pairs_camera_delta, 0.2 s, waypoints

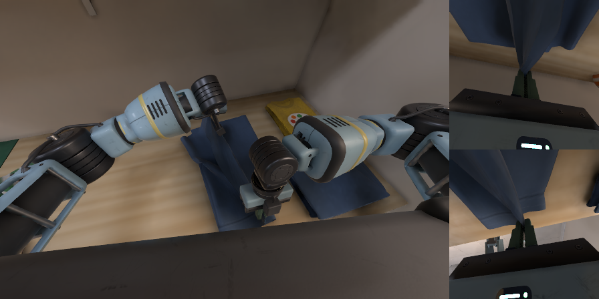R 102 178 417, 6 76 64, 97 -20 14, 5. L -66 -135 569, -14 -2 99, -97 19 -13, 3. Base. Head -6 54. Camera 1301, 0 -58 -81

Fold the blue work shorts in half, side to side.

R: position x=-30 y=+4 z=-3 rotation rx=-0.3 ry=+0.1 rz=-0.2 grip=-5 | L: position x=-40 y=+8 z=-6 rotation rx=-0.1 ry=+0.1 rz=+0.1 grip=-3 | base forward=+4 left=-25 turn_left=-1.1
